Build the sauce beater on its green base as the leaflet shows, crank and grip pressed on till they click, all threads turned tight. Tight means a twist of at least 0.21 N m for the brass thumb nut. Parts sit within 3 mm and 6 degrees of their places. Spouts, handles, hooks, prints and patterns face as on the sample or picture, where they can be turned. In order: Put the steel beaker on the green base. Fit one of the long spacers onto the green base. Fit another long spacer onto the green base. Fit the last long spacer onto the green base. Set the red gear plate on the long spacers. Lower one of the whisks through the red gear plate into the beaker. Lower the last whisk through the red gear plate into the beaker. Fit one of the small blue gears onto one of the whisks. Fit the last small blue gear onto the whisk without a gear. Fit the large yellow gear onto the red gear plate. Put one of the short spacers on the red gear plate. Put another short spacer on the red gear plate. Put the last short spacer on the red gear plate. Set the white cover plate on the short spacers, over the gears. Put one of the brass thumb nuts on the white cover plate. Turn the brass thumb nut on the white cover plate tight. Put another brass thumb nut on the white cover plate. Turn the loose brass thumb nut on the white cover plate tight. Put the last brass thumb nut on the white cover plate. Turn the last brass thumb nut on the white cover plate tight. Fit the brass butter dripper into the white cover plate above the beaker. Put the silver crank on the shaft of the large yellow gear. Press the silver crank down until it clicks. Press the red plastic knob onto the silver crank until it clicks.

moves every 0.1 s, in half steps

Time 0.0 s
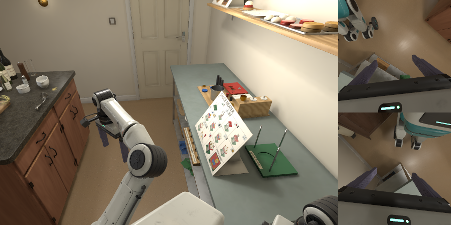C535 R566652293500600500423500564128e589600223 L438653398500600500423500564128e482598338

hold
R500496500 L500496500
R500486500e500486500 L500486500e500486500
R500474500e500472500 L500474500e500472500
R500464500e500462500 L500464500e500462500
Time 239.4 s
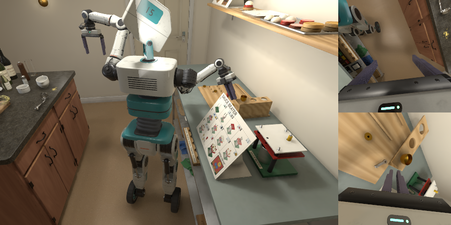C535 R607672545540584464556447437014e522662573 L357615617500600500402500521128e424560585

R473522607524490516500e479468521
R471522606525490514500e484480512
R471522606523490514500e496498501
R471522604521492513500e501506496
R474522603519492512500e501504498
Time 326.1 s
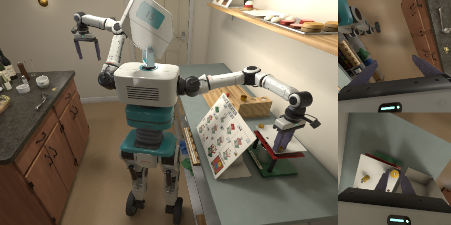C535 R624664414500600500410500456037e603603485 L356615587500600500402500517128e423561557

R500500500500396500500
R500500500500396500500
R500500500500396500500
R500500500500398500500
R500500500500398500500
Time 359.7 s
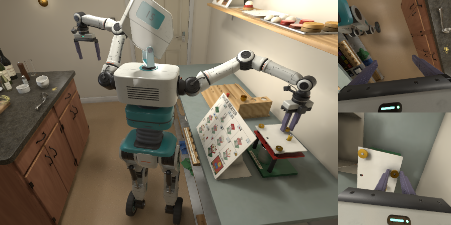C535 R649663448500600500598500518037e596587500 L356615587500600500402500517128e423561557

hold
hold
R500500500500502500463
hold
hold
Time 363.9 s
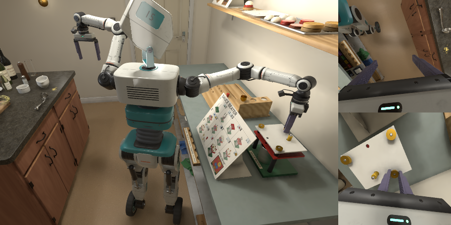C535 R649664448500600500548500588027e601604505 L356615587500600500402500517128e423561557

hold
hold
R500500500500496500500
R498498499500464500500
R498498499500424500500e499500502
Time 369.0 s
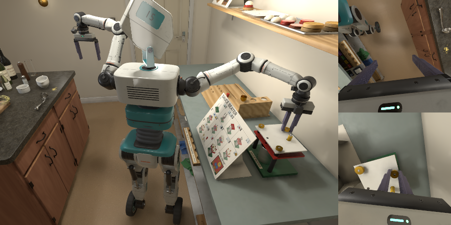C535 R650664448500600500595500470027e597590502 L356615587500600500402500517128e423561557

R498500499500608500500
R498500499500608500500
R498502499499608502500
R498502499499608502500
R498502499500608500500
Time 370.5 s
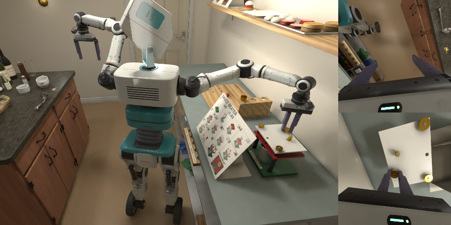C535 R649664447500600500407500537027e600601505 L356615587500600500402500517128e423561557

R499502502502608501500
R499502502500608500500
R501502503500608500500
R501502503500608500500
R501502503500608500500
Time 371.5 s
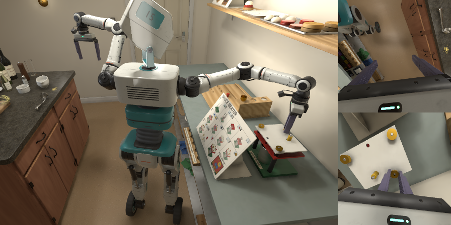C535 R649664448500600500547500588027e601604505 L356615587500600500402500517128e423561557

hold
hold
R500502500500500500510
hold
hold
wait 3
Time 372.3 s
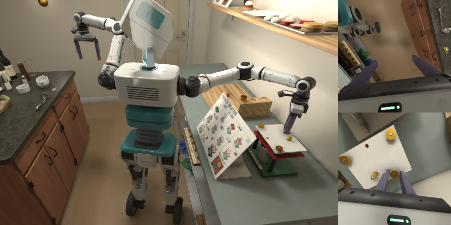C535 R649664448500600500547500588037e601604505 L356615587500600500402500517128e423561557

R500498500500484500500
R500498500500444500500
R500500500500410500500e503502497
R500500500500398500500
R500502500500398500500
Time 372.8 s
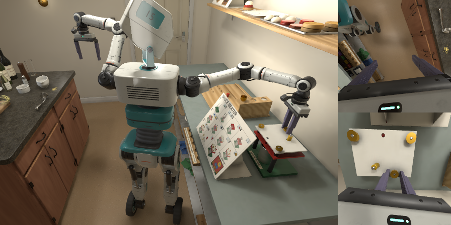C535 R649664448500600500491500600037e601604505 L356615587500600500402500517128e423561557

R500500500500398500500
R500500500500398500500
R500500500500398500500
R500500500500398500500
R500500500500398500500
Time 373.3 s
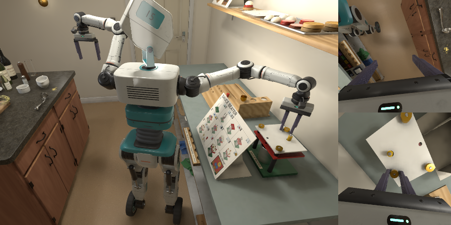C535 R649664448500600500412500548037e600602504 L356615587500600500402500517128e423561557

R500500500500396500500
R502500501500396500500
R502498501501398498500
R500498500501398498500
R498500499500398500500
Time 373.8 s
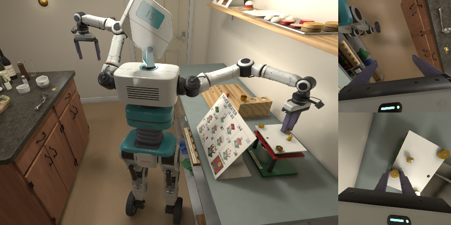C535 R649664448500600500412500453037e600599504 L356615587500600500402500517128e423561557

R500502500500398500500
R500500500500398500500
R500500500500398500500
R500500500500398500500
R500500500500398500500
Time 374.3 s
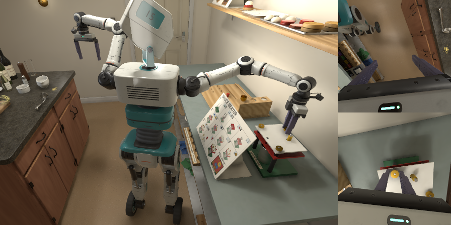C535 R649664448500600500489500401037e599595503 L356615587500600500402500517128e423561557

R500500500500398500500e498494499
R500500500500396500500
R500500500501396498500
R500500500501398498500
R500500500500398500500
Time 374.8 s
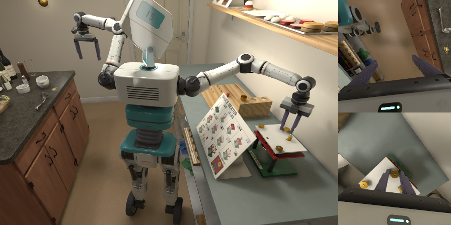C535 R649664448501600500577500436037e598592503 L356615587500600500402500517128e423561557

R500500500499398502500
R500500500500398500500
R500500500500398500500
R500500500500414500500
R500500500500454500500
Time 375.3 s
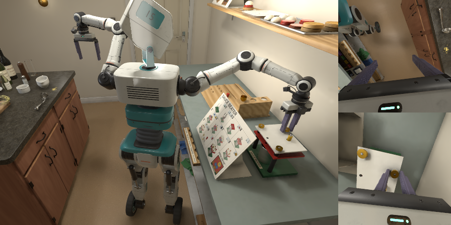C535 R649664448500600500597500524037e596587500 L356615587500600500402500517128e423561557

R500500500
hold
hold
R500500500500500500463
hold
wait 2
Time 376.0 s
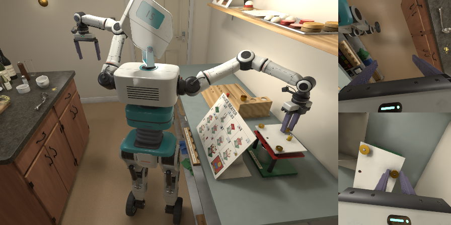C535 R649664448500600500595500530037e596587500 L356615587500600500402500517128e423561557

hold
hold
R500500500500518500500
R500500500500560500500
R500500500500594500500
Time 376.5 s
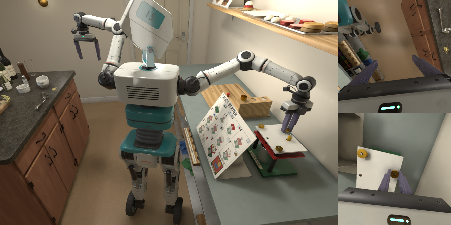C535 R649664448500600500600500509027e597588501 L356615587500600500402500517128e423561557

R500500500500606500500
R500500500500608500500
R500500500500608500500
R500500500500608500500
R500500500500608500500
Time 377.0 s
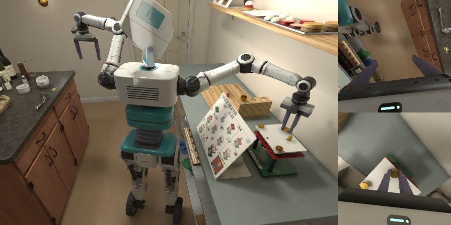C535 R650664448500600500559500420027e598593503 L356615587500600500402500517128e423561557

R498500499500608500500
R497500501500608500500
R497500501500608500500
R497500501500608500500
R499500502500608500500
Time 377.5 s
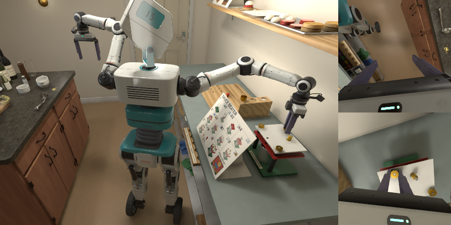C535 R650664448500600500461500408027e599596504 L356615587500600500402500517128e423561557

R499500502500610500500
R499500502500610500500
R499500502500608500500
R499500502500608500500e503516503
R499500502502608501500
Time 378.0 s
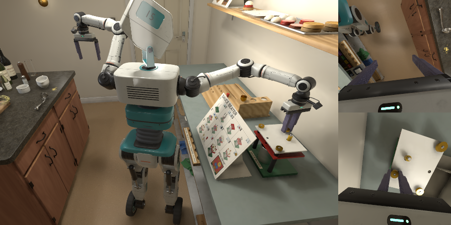C535 R649664448500600500403500477027e600600505 L356615587500600500402500517128e423561557

R499500502502608501500
R499500502500608500500
R499500502500608500500
R499500502500608500500
R499500502500608500500
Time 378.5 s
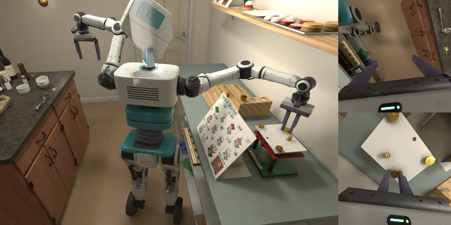C535 R649664448500600500438500579027e600602505 L356615587500600500402500517128e423561557

R499500502500608500500
R499500502502608501500
R499500502502608501500
R500500500500596500500
R500500500500566500500
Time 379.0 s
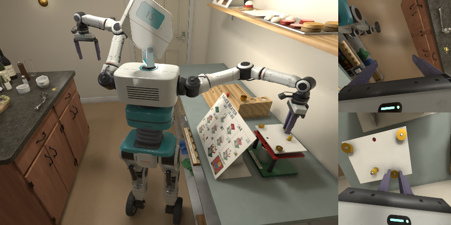C535 R649665448500600500533500594027e601604505 L356615587500600500402500517128e423561557

R500500500502536501500
R500500500500514500500
hold
hold
R500500500500500500510
hold
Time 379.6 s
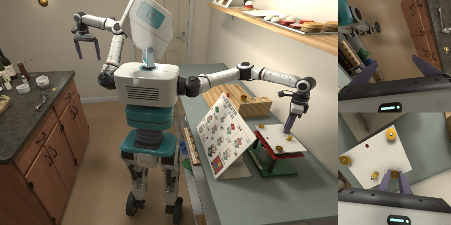C535 R649665448500600500548500588027e601604505 L356615587500600500402500517128e423561557

hold
hold
R500500500500484500500
R500500500500444500500
R500500500500410500500
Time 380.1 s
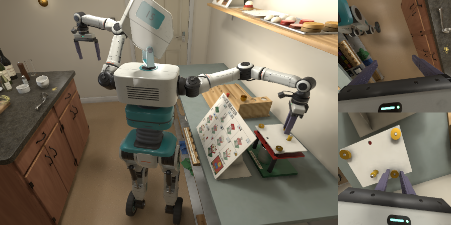C535 R649665448500600500530500595037e601604505 L356615587500600500402500517128e423561557

R500500500500398500500
R500500500500398500500e500500500
R500500500500398500500
R500500500500398500500
R500500500500398500500
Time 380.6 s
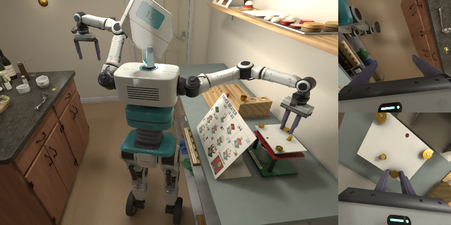C535 R649665448500600500438500578037e600603505 L356615587500600500402500517128e423561557

R500500500500398500500
R500500500500396500500
R500500500500396500500
R500500500500398500500
R500498500500398500500
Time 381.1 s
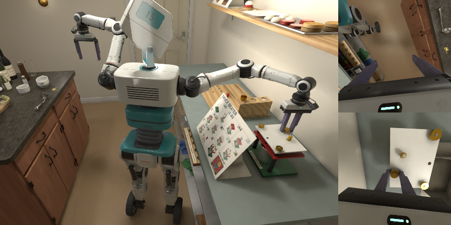C535 R649665448500600500400500491037e600600504 L356615587500600500402500517128e423561557

R502500501501398498500
R500500500500398500500
R500500500500398500500
R500500500500398500500e497494501
R500500500500398500500
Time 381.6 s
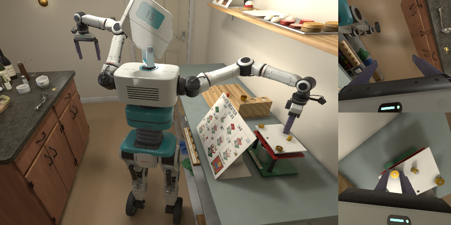C535 R649664448500600500452500412037e599597504 L356615587500600500402500517128e423561557

R500500500500398500500
R500500500500396500500
R500500500500396500500
R500500500502398501500
R500500500500398500500
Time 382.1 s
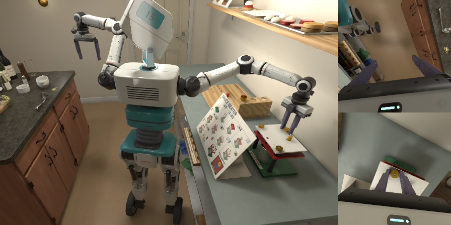C535 R649665448500600500538500408037e598594503 L356615587500600500402500517128e423561557

R500500500500398500500
R499500502500398500500
R500500500500398500500e498490495
R500500500500398500500
R501500498500398500500
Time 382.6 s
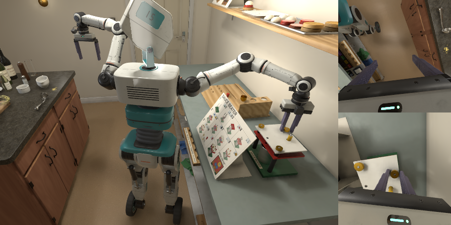C535 R649665448500600500599500490037e597590502 L356615587500600500402500517128e423561557

R500500500500414500500
R500500500500454500500
hold
R500500500
R500500500500500500500
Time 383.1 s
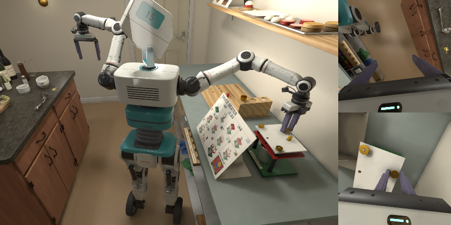C535 R649665448500600500596500529037e597588500 L356615587500600500402500517128e423561557

hold
hold
R500500500500500500463
hold
hold
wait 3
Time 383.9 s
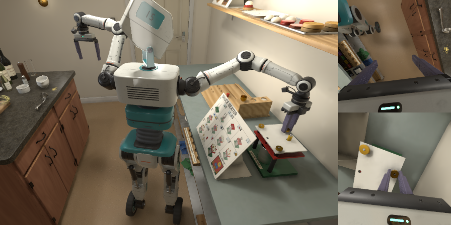C535 R649665448500600500595500530027e597588500 L356615587500600500402500517128e423561557

R500498500500518500500
R500500500500560500500
R500500500500594500500
R500500500500606500500
R500500500500608500500
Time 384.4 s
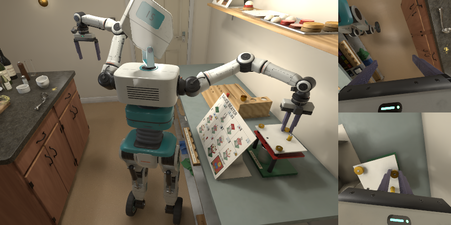C535 R649665448500600500591500460027e597591502 L356615587500600500402500517128e423561557

R500500500500608500500
R500500500500608500500
R500500500500608500500
R500500500500608500500
R499500502500608500500
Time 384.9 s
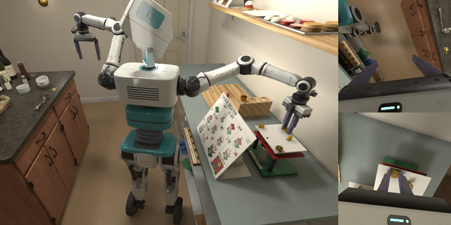C535 R650665448500600500512500401027e599595503 L356615587500600500402500517128e423561557

R499500502500610500500
R499500502500610500500
R499500502500608500500
R499500502500608500500
R499500502500608500500
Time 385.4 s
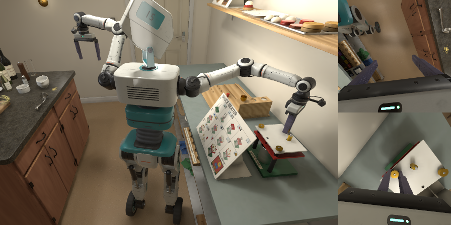C535 R650665448500600500420500440027e599598504 L356615587500600500402500517128e423561557

R499500502500608500500
R499500502500608500500
R499500502500608500500
R499500502500608500500
R499500502500608500500
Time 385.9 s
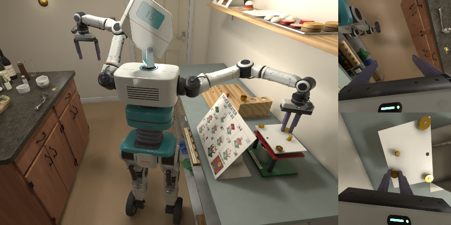C535 R649665448500600500407500538027e600601505 L356615587500600500402500517128e423561557

R499500502502608501500
R499500502502608501500
R499500502500608500500
R499500502500608500500
R499500502500608500500
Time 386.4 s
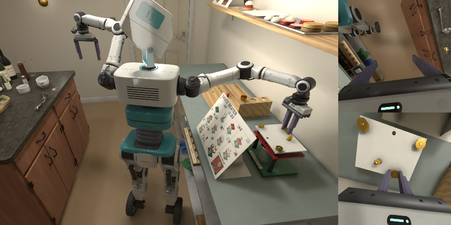C535 R649665448500600500485500599027e600603505 L356615587500600500402500517128e423561557

R499500502500608500500
R500500500500596500500
R500500500500566500500
R500500500500538500500
hold
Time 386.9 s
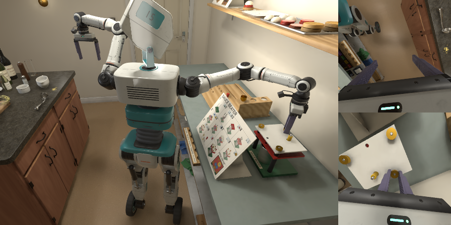C535 R649665448500600500548500588027e601604505 L356615587500600500402500517128e423561557

hold
R500500500500500500510
hold
hold
hold
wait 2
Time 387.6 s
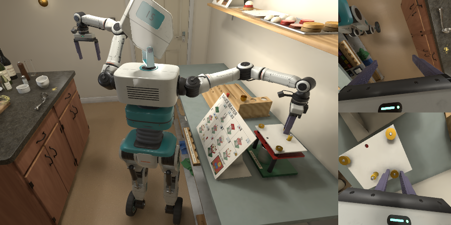C535 R649665448500600500548500588037e601604505 L356615587500600500402500517128e423561557

R500500500500498500500
R500500500500464500500
R500500500500422500500e500500500
R500500500500400500500
R500500500500396500500
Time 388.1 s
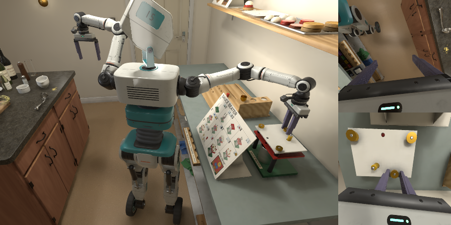C535 R649665448500600500491500600037e601604505 L356615587500600500402500517128e423561557

R500498500500394500500
R500500500500394500500
R500500500500396500500
R500500500500396500500
R500500500500396500500e500498500
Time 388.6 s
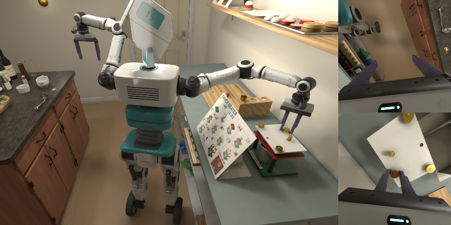C535 R649665448500600500411500546037e600601504 L356615587500600500402500517128e423561557

R500500500500394500500
R500500500500394500500
R502500501500398500500
R500500500500432500500
R499500502500474500500
